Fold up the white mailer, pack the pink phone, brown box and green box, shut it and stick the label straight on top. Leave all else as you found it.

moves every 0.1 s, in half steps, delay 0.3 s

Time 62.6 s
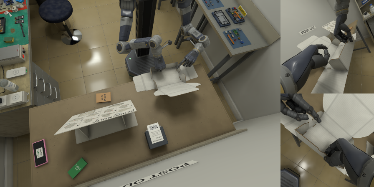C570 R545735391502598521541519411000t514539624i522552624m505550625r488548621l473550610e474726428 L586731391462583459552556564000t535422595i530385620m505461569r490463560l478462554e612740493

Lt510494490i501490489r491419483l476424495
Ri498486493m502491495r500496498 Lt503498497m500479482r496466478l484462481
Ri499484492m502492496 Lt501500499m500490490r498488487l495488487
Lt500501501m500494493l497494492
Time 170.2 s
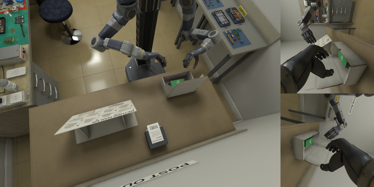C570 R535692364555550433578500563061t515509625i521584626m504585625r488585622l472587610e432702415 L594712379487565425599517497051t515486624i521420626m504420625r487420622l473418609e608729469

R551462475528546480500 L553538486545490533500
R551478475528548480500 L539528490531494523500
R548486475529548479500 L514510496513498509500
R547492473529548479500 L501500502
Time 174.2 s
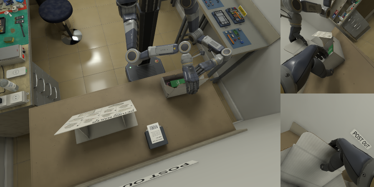C570 R582693331512586451522450416061t515508625i521584626m504585625r487585622l472587610e495687379 L611731375463584461585548523051t515486624i521420625m504420625r487420622l473418609e619723461

R500498496466500491500 Li500504501
R497500499466500491500t501503500
R497502502463500490500t501504500e488516507
R495504508463500490500 L498502501i501504500
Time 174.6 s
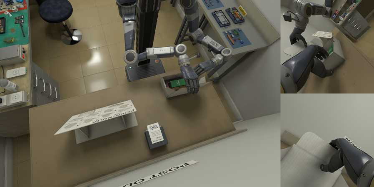C570 R583692329517571432518430431062t515507624i521584626m504585625r487585622l472587610e492690380 L611731375463584461585548523051t515486624i521420625m504420625r487420622l473418609e619723461

R496506512466500491500l500499500
R497516507475500494500t500505501l500498500
R498528501485502495500
R498538497493502497500i500498500
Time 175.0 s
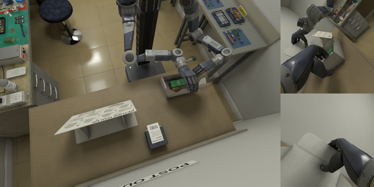C570 R583691330522550416513413452062t515508624i521585626m504585625r487585622l472589609e489694382 L611731375463584461585548523050t515486624i521420626m504420625r487420622l473418609e619723461

R500548496i500496500l501494501 Li501503499
R499556498t501499500i500492500l500492502
R498556501t500498500i499489501r500498500e504514507
R498546504t500497500i499491500l500492502e504510507 Li500504500
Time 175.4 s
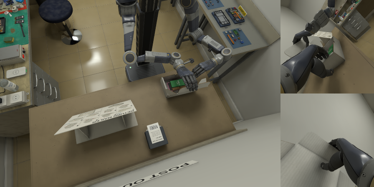C570 R583694330523539411510408462060t515513625i521592625m504585625r487586622l472595607e489697384 L611731375463584461585548523050t515486624i521421626m504420625r487420622l473418609e619723460

R496540505l500492502e504512510
R495540508l500492502e504512510
R495540508i500495500m500499500l500494501
R498528504m500498500l500499500
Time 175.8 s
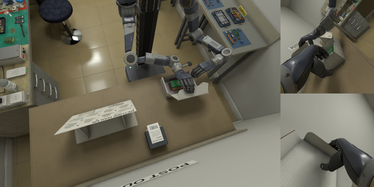C570 R583704330523540411511408462059t515510625i521584625m504585625r488585622l472587609e489700386 L611731375463584461585548523050t515486624i521420625m504420625r487420622l473418609e619723460

Rm500497500l500505499
R498506501
Ri501493501m500496500l500504500
R498506504t500503500i501496501m500499500r500496500l500497500
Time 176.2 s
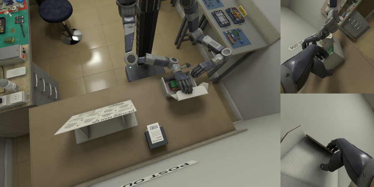C570 R582709332523539411510408462061t515510625i521585625m504586625r487585622l472581610e489702387 L611731375463584461585548523050t515486624i521420625m504420625r487420622l473418609e619723460

R493504519t500504500i500499500r500495500
R487502536i500501500m500500499r500500499 Li500504500
R485502547t500501500m500499500r500500499l500501500
R485502552t500504500i500496500m500496500r500499500
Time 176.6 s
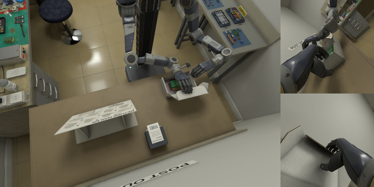C570 R582709332523539411510408462060t515511625i521586626m504587626r487584622l473584609e489702387 L610731375463584461585548523050t515486624i521421625m504420625r487420622l473418609e619723460

R485502555t500505499e491512508
R484494557e492508505
R483468556t500504499i500495500m500494499r500499500l500498500e492504503
R482442558t500503500i500494500m500494500r500499500l500497500e497498499
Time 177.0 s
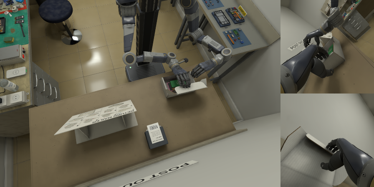C570 R579709345524540411510408462057t515516625i521587625m504588626r487584622l473584609e486706390 L610731375463584461585548523050t515486624i521421625m504420625r487420622l473418609e619723460

R481428564t500503500m500495500l500497500e502496496
R481432567t500503500i500495500m500496500r500499500l500497500e510496496 Li501504500
R487458544t500494501i500498500r500497500l500501500
R495486515
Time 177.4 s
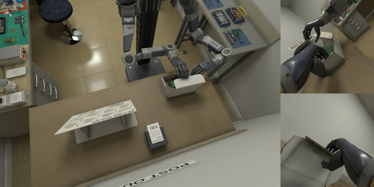C570 R576700356523540412510409461048t515520624i521582625m504583625r487583622l473581609e485706390 L611731375463584461585548523050t515486624i521421625m504420625r487420622l473418609e619723460

R498498501t500494500
hold
hold
R466488488522496505500 L518464514
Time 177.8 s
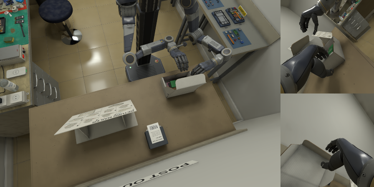C570 R574693363523541412510409461049t515515625i521579626m504580625r488580622l473581609e487706390 L611731375463584461585548523050t515486624i521421626m504420625r487420622l473418609e619723460

R435478472544490510500 L539426525502500499500
R423472468552488512500e420484496 L542410511512490500500i499499500e546466487
R421474469551488513500e429474493 L535418488523476502500i499497500
R425476467550486511500e435470494 L526430467529468505500
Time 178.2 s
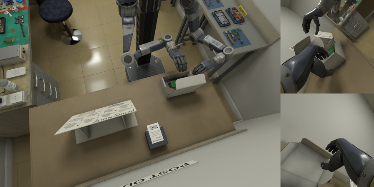C570 R568691360524556420515417447050t515514624i521579626m504579625r488580622l473582609e479706390 L615723377463585462585548523048t515486624i522424625m504420625r487420622l473418609e622721460

R431478465550484511500 L516442454534462505500i500498500
R438484461550480511500 L511446450535460504500
R447490453546474509500 L509448450536460505500
R460494445541466505500 L510448449535460506500
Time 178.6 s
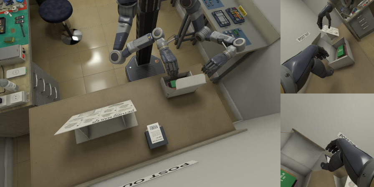C570 R553687354524580445527440424050t515514624i521579626m504579625r488580622l473582609e467701389 L621710373467590471577543546050t515486624i521422625m504420625r487420622l473418609e630714456

R472500440537460503500 L510448449535460506500
R477502437536456501500 L508448445536460505500
R485504434532456499500 L505452440534462505500
R502506432528462499500 L487466430524470504500
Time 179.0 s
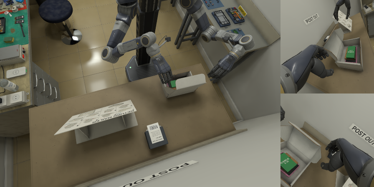C570 R543686344526594480548469418050t515514624i521579626m504579625r488580622l473582609e457695388 L624698362470594487557529577050t515486624i521421625m504420625r487420622l473418609e635704447

R520510431523468500500 L468482423515482502500
R543522445516478499500 L459512443507492500500
R560540467e552490481 L457542473
R549556500e526518500 L464554499
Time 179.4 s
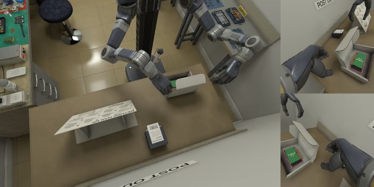C570 R542687329528596511571488431050t515514624i521579626m504579625r488580622l473582609e458687384 L623690348468595501535511593050t515486624i521421625m504420625r487420622l473418609e637689434

R526564526e502540515 L474546514
R510546527 L485528517
R500518512
R498504504500500500500
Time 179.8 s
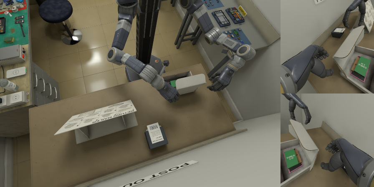C570 R552697324527595518576491435050t515514624i521579626m504579625r488580622l473582609e468684379 L615698342468595502533509594050t515486624i521421625m504420625r487420622l473418609e633691430

L500500500
hold
R499498503
hold
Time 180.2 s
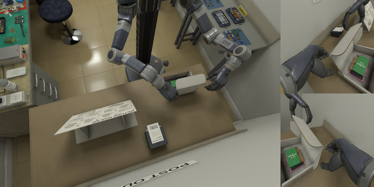C570 R553701327527595518576491435050t515514624i521579626m504579625r488580622l473582609e467689382 L614701343468595502533509594050t515486624i521421625m504420625r487420622l473418609e632694432

L500498504
hold
L499498503
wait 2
R515500512 L485500502e502498499
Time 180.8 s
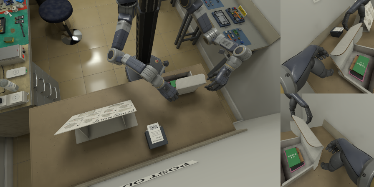C570 R553701327527595518576491435050t515514624i521579626m504579625r488580622l473582609e467689382 L614701343468595502533509594050t515486624i521421625m504420625r487420622l473418609e632694432

R530502521 L472502504
R537504524 L467504504502500499500
R534502524500502500500 L468504506
R523504528498502497500 L474504514497500502500
R511506536496504493500t501502500 L478506526490498504500
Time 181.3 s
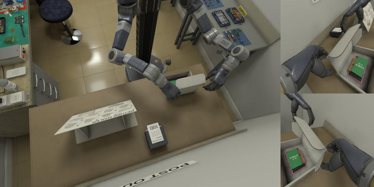C570 R557701329527595518576491435051t515514624i521579626m504579625r488580622l473582609e468689381 L610701344468595502533509594050t515486624i521421625m504420625r487420622l473418609e632695432

R498512539491506489500 L485510536486496504500
R491514541487506487500t502503501 L491514541483494506500
R486518542488506484500 L492518543482494509500
R488520541488506484500t503502501e472556553 L492518540482494509500
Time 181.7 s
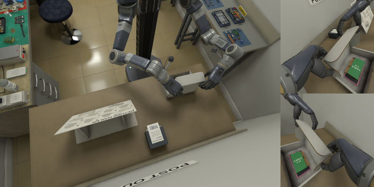C570 R561703335530594515574487434052t513513624i521579626m504579625r488580622l473582609e469693383 L605703347467594498532514594050t514486624i521421625m504420625r487420622l473418609e630700435

R488524538487506482500t503502500e475558561 L494522539481494507500
R486528535487508482500 L495528536479492508500t501499501
R485530533487508482500t503501500 L496530535479492508500
R486532530485506484500t503500500 L499532532481494507500t502499500
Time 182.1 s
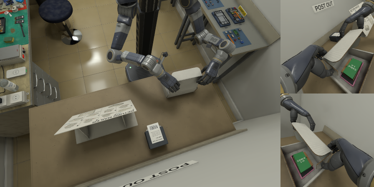C570 R559706343541591504568472433050t514515625i521579626m504579625r488580622l473582609e463705393 L603706355462591483526528592050t514486624i521421625m504420625r487420622l473418609e626713447

R485536526486506485500 L502534529483494506500
R485536521490506488500t502499500 L504534528485494507500i500502500
R481534519i500498500 L507534526492498505500
R481530514499500498500t501499500 L511530521
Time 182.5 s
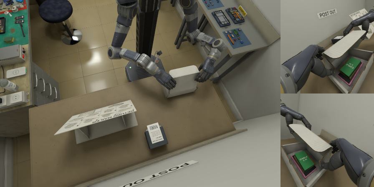C570 R556713349553584492560456433049t516516625i521581626m504579625r488580622l473582609e460719410 L603713361458585467519544588050t515485625i521419625m504420625r487420622l473418609e616724460

R489520509t501499500i500497500 L507520512500500500500t500501500i500503500
R495508503t500499500 L503508505
Rt499499500 Lt499501500i500504500
Rt498500500i499496499 Lt499500500
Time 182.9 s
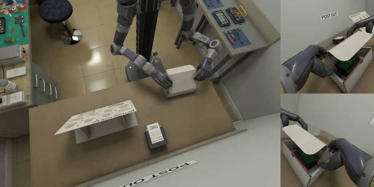C570 R553720353557581488556451434050t517515625i521581626m504579625r488580622l473582609e462727426 L604719366456581461516549585051t516485624i521419626m504420625r487420622l473418609e607730468

R499496503500502504500t499497500i499498499m500502500r500502500l500503500 Li499505499
R500478512508506524500i499499500
R501460521517512541500m500502500r500502500
R501448521518516550500
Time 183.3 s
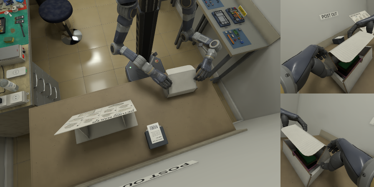C570 R552720353556582488556451433051t515514625i521581625m504580625r488580622l473582609e462727427 L604720366457581461516549586051t515486624i522419626m504420625r487420622l473418609e606730469

R505446518519518552500i501501500e524398350
R517448523519518552500i501502500 Li500504500
R533452526518516550500
R566468529511510533500i500501500
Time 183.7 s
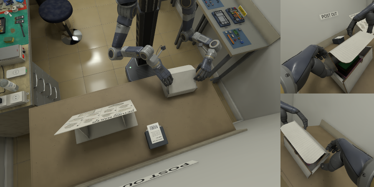C570 R551712356528596494561478424054t515512625i520580625m504582625r487582622l473585609e461718408 L604720366457581461516549586050t515486624i521421625m504420625r487420622l473418609e606730469

R593486531504504514500
R589506529499500503500e576476485
R572518524493500497500e548494498 L498500501
R544528513487500491500 L498502489503502498500
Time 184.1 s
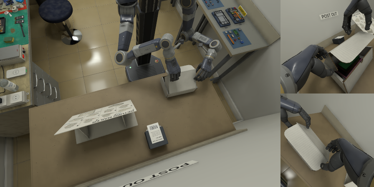C570 R561704362498600503556503417055t515511625i521582625m504582625r487582622l473585609e478695383 L604720366457581461516549586050t515486624i521421625m504420625r487420622l473418609e606730469

R520536506485498488500 L498504478508504497500i499504500
R508536502482498486500 L498508466511504495500
R506532498479500485500t500501500 L499508461513506494500i500500501
R503520498484500489500t500502500 L499508468511504495500i501497500
